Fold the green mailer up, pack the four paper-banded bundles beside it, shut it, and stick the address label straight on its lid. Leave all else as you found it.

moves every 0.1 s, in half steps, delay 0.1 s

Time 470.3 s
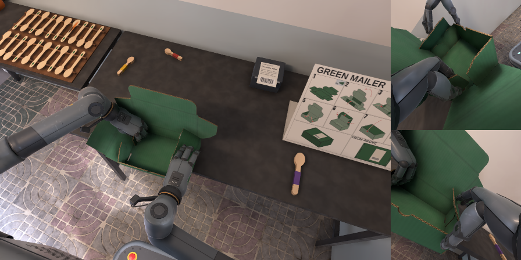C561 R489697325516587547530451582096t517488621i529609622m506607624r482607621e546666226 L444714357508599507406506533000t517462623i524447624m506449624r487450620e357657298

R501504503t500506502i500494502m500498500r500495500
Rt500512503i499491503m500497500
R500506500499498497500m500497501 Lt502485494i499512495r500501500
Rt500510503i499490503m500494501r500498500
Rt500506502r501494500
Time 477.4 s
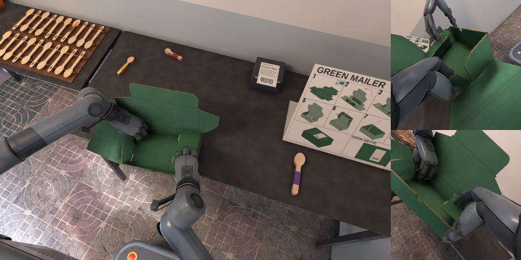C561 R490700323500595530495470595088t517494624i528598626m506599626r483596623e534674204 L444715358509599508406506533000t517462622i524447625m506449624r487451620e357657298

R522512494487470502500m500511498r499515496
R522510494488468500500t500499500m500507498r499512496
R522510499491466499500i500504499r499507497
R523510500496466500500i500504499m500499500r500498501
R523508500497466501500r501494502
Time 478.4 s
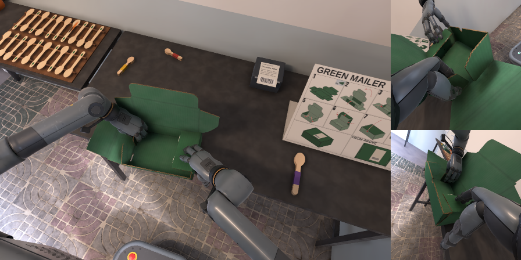C561 R500701323486597518437478574096t517487622i529607623m506613623r482610620e564641217 L444715358509599508406506533000t517462622i524447625m506449624r487451620e357657297

R525512512495466497500m500491502r501494502e505460579
R522514517495466497500i500499500m500490502e495484578
R520514521495466497500m500490502r500495502e486508573
R519514520495466497500m500490502e479526569
R518514522495466497500i500502500m500491502e473536570
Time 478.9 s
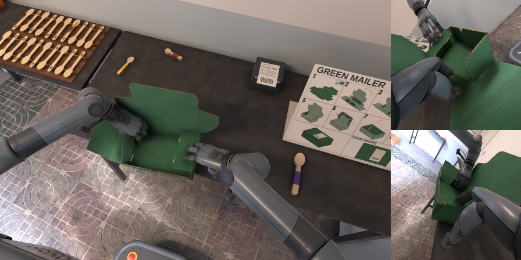C561 R504701327481597513416478549096t517487622i529605624m506609624r482605621e568629229 L444715358509599508406506533000t517462622i524447625m506449624r487451620e357657298

R519514523495464497500m500491502r500499501e469538574
R519514523495464497500r500500501e466532580
R516514521495468497500e463530576
R511514513496482495500r500501500
R509514505496494495500r500501499
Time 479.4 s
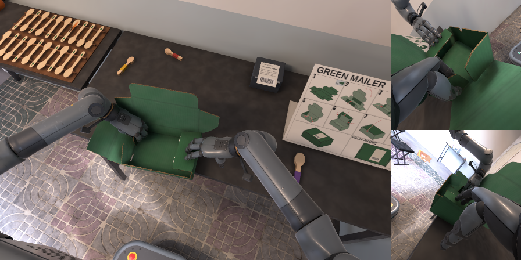C561 R507701332478597506405477520096t517487622i529607623m506608624r482605623e564634241 L444715358509599508406506533000t517462622i524447625m506449624r487451620e357657298

Rm500491501
Rr500501499
R504514500t500502501i500498501m500492501r500499499
R499512502t500507502i499493502m500489501r501493500
R492512502498502496500t500511502i499489502m500488501r501488500
R486514504499502497500t500513501i499490501m500488500r501488500
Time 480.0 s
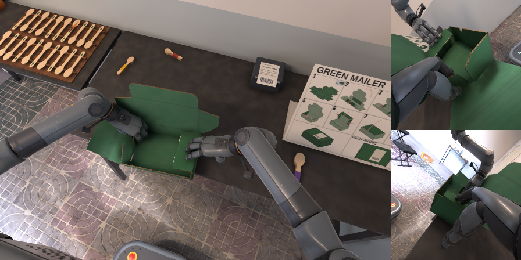C561 R506701332478597505404477518096t517489623i529606623m506607624r482603621e563634243 L444715358509599508406506533000t517462622i524447625m506449624r487451620e357657298

R486514504i499490500m500487500r501489500
R486516504t500496499i499487501m500487501r501488500
R486516504497502498500t500483494i499486500m500486501r501488500
R484516504498502496500t500487497i500498500m500495501r500501500
R482518503498500492500t500500501i500502500m500502501r500504500
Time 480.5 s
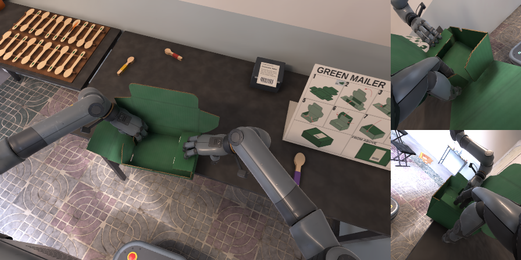C561 R502700333476597505405476519080t517494623i527590625m506591624r484585621e562635244 L444715358509599508406506533000t517462622i524447625m506449624r487451620e357657298

R480520502496500491500
R477516503496500491500t500508502
R477512503t500508500
R480512502498500492500t500511499
R485512503497500485500t500509499 L496522495
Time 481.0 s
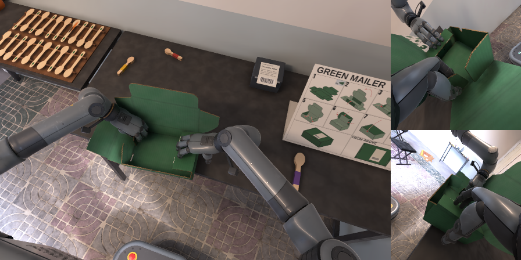C561 R497702334480598504404480519079t517497624i528591625m506594624r484589621e561636247 L444715358509599508406506533000t517462622i524446625m506449624r487451620e357657298

R490514501495500476500t500511500
R493516500493500475500t500504500i500496500m500498500e476488553
R496518500495500476500t500515500i499488500m500493500r500498500e477492549
R499520497497500482500t501528496i498480499m500488500r500496500
R504522498t503539490i498473497m500484499r500494500
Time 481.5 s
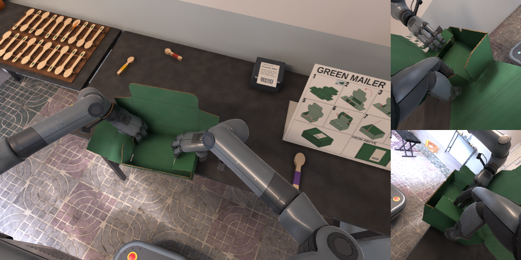C561 R494702335495600502402495520063t517511624i527589624m506592624r484589621e560632252 L444715358509599508406506533000t517462622i524447625m506449624r487451620e357657298

Rt503534490i498473497m500484499r500494500
Ri498472497m500483499r500494500
Rt503529492i498475497m500484499r500495500
Rt502525494i498478498m500486499
R508514493498502499500t501515498i499486500m500492500r500502500
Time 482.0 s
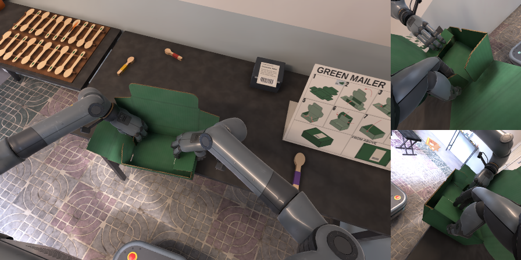C561 R494701335496600502402496520051t517519623i527586625m506588624r484581621e560631253 L444715358509599508406506533000t517462622i524447625m506449624r487451620e357657298

R513504489499506506500t500492502i500503502m500504501r499510500
R514494487501508510500t500474500i502517500m500514500r498522500
R512486486503510511500t501471499m500516500
R507490483504520509500t500479497i501513498r499511499
R502500480503530506500i501507498m500505500r500504499
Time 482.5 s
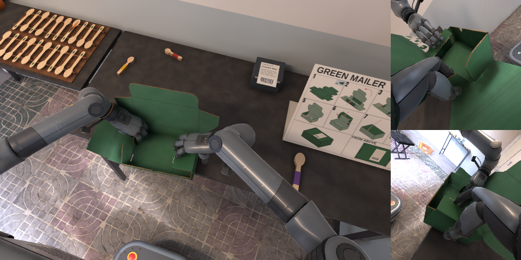C561 R496699333487599504404487526083t517499625i528598625m506599625r483599622e563631246 L444715358509599508406506533000t517461622i524447625m506449624r487451620e356657297

R500506477503534506500i500502500m500502500
R497508477503536506500t500499500r500501500
R497508477503536506500
R497508477503536506500m500499500
R492510477503536506500
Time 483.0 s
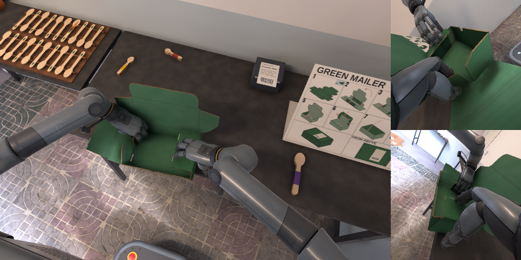C561 R495699327483598513420478556096t516490623i529603624m506605624r482603621e568629231 L444715358509599508406506533000t517461622i524447625m506449624r487451620e357657297

R489510480504534505500m500498500
R485510482503534502500
R481510485503536502500m500498500
R480510486505536503500
R482510487505536503500
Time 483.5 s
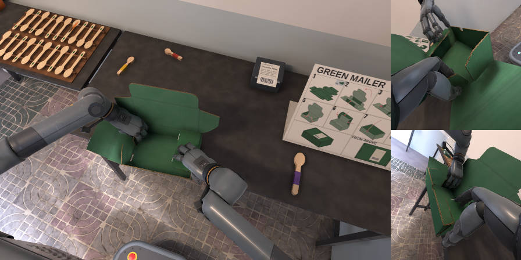C561 R492699324485596522444473578096t516490623i529603624m506604624r482603621e561648215 L444715358509599508406506533000t517461622i524446625m506449624r487451620e357657297

R481510493503536502500
R480510502502538501500m500498501e436578500
R481510510500538500500e433572512
R483510513501534498500
R488508509501522498500
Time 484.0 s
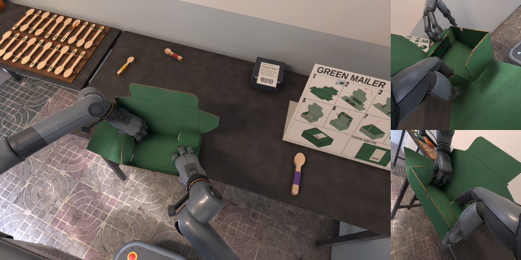C561 R488700324491595529472470591096t516490623i529603624m506602625r482603621e547665208 L444715358509599508406506533000t517461622i524447625m506449624r487451620e357657297

R495508504
Rm500501500
hold
hold
R502504501500496500500t500508501i499494500m500495500r501494500
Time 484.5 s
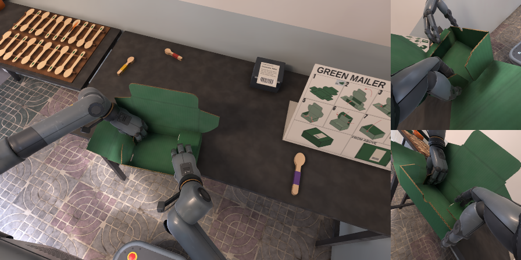C561 R487700325494595530481469593096t516490623i529603624m506603625r482603621e541670208 L444715358509599508406506533000t517461622i524447625m506449624r487451620e357657297

R503504502500492500500t500514501i499489500m500490500r501489500
R503504502500492500500t500513500i499488500m500488500r501488500
R504504500502492501500t500510500i499489500m500488500r501488500
R503502502503490502500t500496500i499488500m500488500r501488500
R503502502502490501500i499489500m500488500r501489500
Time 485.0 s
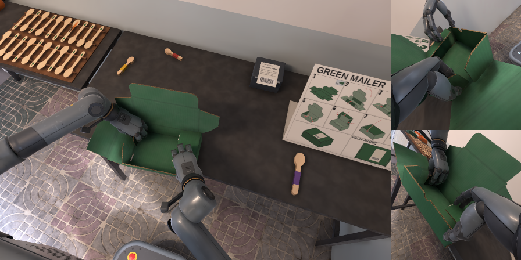C561 R488700326492595531475468591071t517503624i527589625m506593625r484590621e544668208 L444715358509599508406506533000t517461622i524447625m506449624r487451620e357657297

R503504502502492501500i500496500m500489500r500495500
R503506502502490501500i500497500m500495500r500496500
R503508499497488501500m500495500
R501510498492488498500t500508501i500495499m500498499r500496500
R499512497485486494500t500525501i499488498m500494499r500497500
